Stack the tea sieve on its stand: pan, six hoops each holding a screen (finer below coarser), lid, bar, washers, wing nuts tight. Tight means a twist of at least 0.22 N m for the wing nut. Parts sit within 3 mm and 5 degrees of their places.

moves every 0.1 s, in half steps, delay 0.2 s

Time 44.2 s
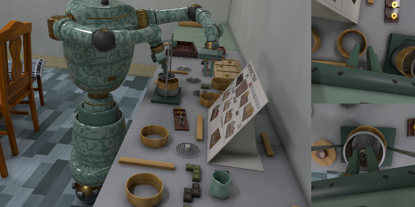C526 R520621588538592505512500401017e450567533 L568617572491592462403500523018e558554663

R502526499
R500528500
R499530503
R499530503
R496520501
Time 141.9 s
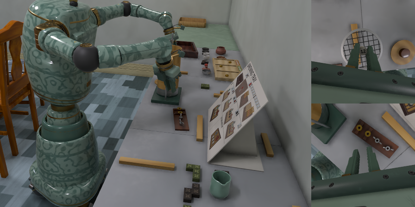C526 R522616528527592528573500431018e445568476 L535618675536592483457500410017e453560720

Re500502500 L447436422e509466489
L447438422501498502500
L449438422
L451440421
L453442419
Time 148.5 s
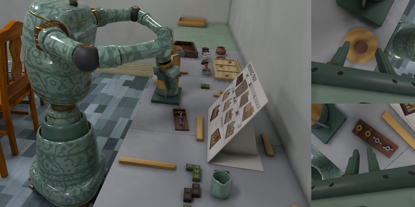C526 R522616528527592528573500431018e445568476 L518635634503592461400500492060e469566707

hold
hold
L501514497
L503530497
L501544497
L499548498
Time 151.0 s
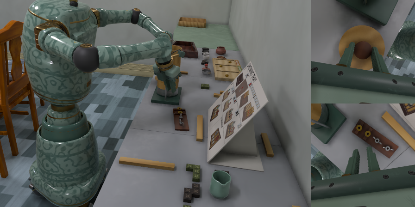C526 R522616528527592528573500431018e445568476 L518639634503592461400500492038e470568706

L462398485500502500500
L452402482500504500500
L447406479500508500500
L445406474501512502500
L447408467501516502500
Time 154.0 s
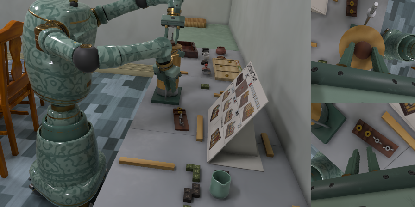C526 R522616528527592528573500431018e445569476 L522582587494592462401500515038e483540667

hold
L498500501500500500514
hold
hold
hold
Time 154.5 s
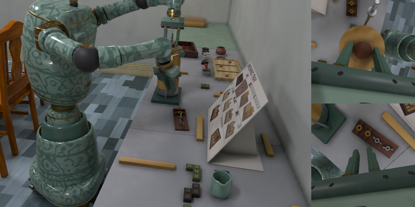C526 R522616528527592528573500431018e445569476 L521583588494592461401500514053e483541667

L498486501
L498464501
L501446510500500500492
L505438528
L511440553502500499500
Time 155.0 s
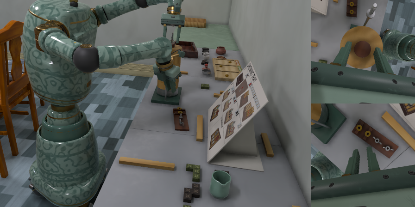C526 R522616528527592528573500431018e445569476 L521579588494592461401500515052e483539667

L516446581506500498500
L518464601508500499500
L515486611508500499500
L513510611508500499500
L509530611510500499500
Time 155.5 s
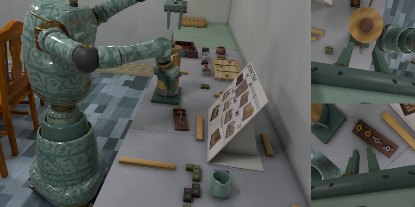C526 R522616528527592529573500431018e445569476 L525566607495593465401500515044e478532673

L505546606510500499500e477510564
L504556602510500499500
L501560599510500499500
L500566597512500498500
L499566595512500498500
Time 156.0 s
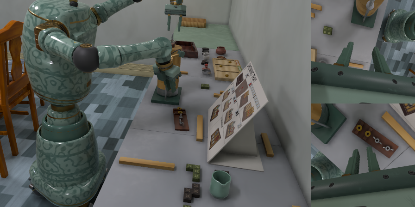C526 R522616528527592528573500431018e445568476 L527577635496596472401500514044e472535690

L499566593512500498500
L497566594512500498500
L495566594512500498500
L495566594510500499500
L495566594510500499500
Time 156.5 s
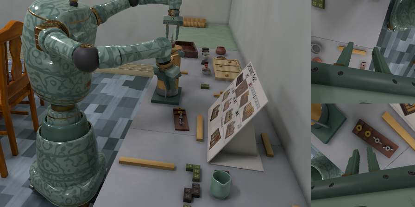C526 R522616528527592528573500431018e445568476 L526595660498598483401501514044e466543704

L495566594510500499500
L494564592512500498500
L492566593510500499500
L492566593510500499500
L492566593510500499500
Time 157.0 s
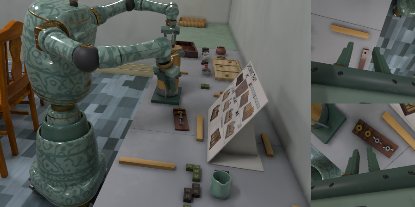C526 R522616528527592528573500431018e445568476 L525613685499600492401500515044e459551714

L492564593508500498500
L492566591506500498500
L492564591506500498500
L494556578
L494542559
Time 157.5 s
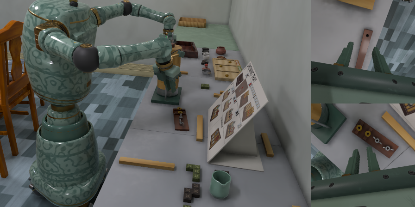C526 R522616528527592528573500431018e445568476 L523630709500600498401500515044e453559720

L497526535
L499510515
hold
hold
hold
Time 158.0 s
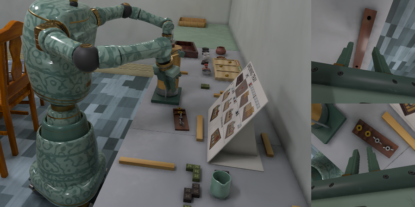C526 R522616528527592528573500431018e445568476 L522639721500600500401500515044e452563721

L500514500
L500532500
L499546498
L499550498
L497542499
L498530501
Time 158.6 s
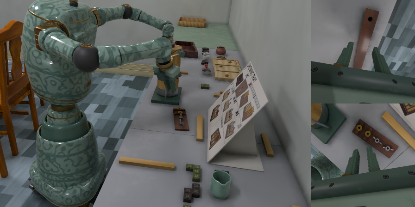C526 R522616528527592528573500431018e445568476 L522645720500600500401500515044e454565720

L500514500
hold
hold
L498498501500500500460
L498498501500500500460
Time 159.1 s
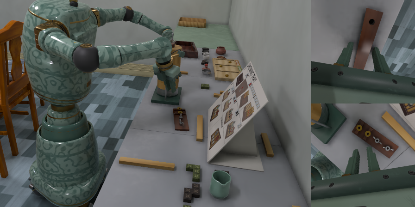C526 R522616528527592528573500431018e445568476 L522652720500600500401500515044e455568719

L500498500500500500473
hold
hold
hold
L498480501
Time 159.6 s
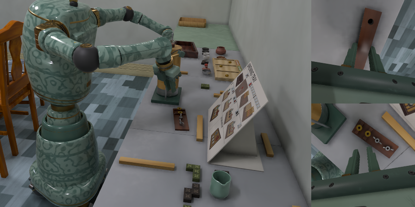C526 R522616528527592528573500431018e445568476 L522651720500600500401500515027e455568719

L497462499
L498454488
L499454477
L500444454
L497434432
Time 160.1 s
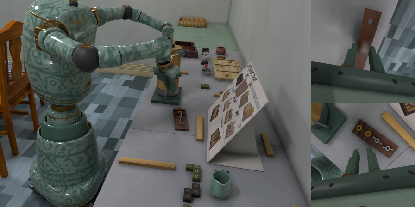C526 R522616528527592528573500431018e445568476 L522644719500600500401500515027e454566720

L496428417
L497428413
L498430410501500502500
L496430411
L496430411
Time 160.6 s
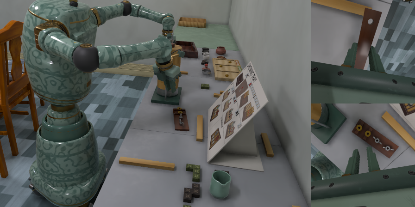C526 R522616528527592528573500431018e445568476 L522627700500600500401500515027e453560720

L496432411
L496432411e526460469
L494432411500500500500
L494432410
L492432410
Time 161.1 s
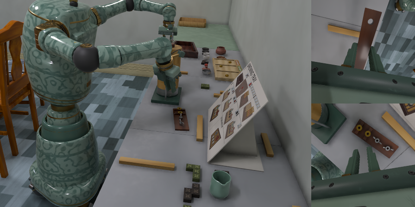C526 R522616528527592528573500431018e445568476 L521609676500600500401500515027e459551714

L492432410
L489434409
L487434408500500500500
L483436409
L479438410
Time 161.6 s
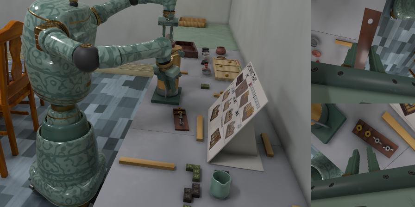C526 R522616528527592528573500431018e445568476 L520591652500600500401500515027e467541703

L477440409
L474444406
L473446404
L476454401
L482462399
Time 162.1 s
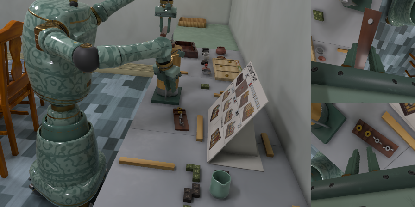C526 R522616528527592528573500431018e445568476 L514576627500600500401500515027e472531687

L491470394499500498500
L498478391
L508488390
L514496394
L515500415
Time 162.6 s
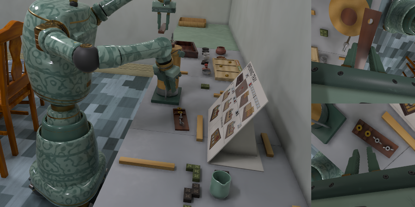C526 R522616528527592528573500431018e445568476 L512567599500600500401500515027e476525663

L511502442
L505500471
hold
hold
hold
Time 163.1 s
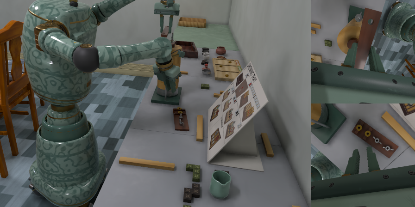C526 R522616528527592528573500431018e445568476 L514567582500600500401500515027e476526642

hold
hold
L516500503
L528502503
L528506503
L521510501
